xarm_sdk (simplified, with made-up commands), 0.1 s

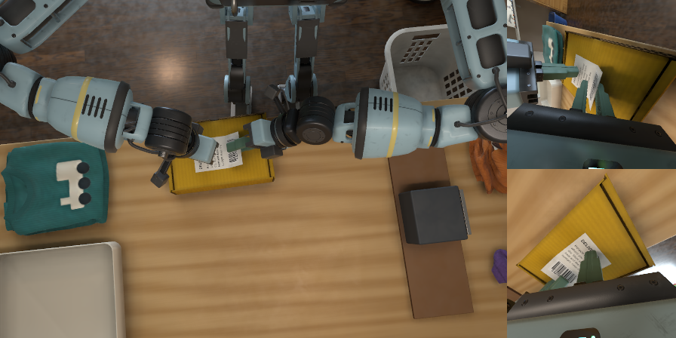R 385 -185 85, 0 13 -99, -32 -94 -13, 0. L 374 -104 94, 10 -76 -64, -6 64 -77, 16. Base. Camera 552 -72 942, -15 1 -99, 2 100 0
right.set_servo_cartesian([385.4, -184.6, 84.9, -172.8, 2.4, -18.5])
right.set_gripper_position(0)
left.set_servo_cartesian([373.7, -104.1, 93.7, -129.9, 0.7, -173.4])
left.set_gripper_position(121)
base.move(0.0, 0.0, 0.0)

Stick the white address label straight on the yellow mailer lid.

right.set_servo_cartesian([385.5, -185.9, 78.1, -172.9, 2.8, -18.5])
left.set_servo_cartesian([374.6, -103.5, 93.3, -130.1, 0.6, -173.3])
